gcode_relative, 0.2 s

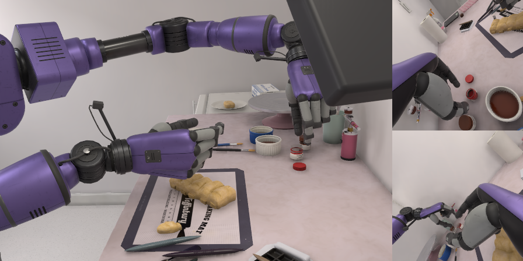R 622 582 179, -25 97 0, 97 25 0, 37, tips 26 38 218, 26 126 219, 11 76 130, -17 70 116, -37 68 105. L 727 918 85, 3 3 -100, -80 60 -1, 34, tips 27 -40 217, 27 -124 219, 11 -76 130, -17 -70 115, -38 -68 104. Camera 1373 -77 506, -73 61 -32, 65 75 -6

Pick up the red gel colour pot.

T1 G91 G1 X-0.1 Y-0.4 Z0.2 A0.0 B0.0 C0.0 S37.2
T2 G91 G1 X-3.0 Y-4.4 Z1.1 A-1.3 B0.9 C-6.2 S34.3
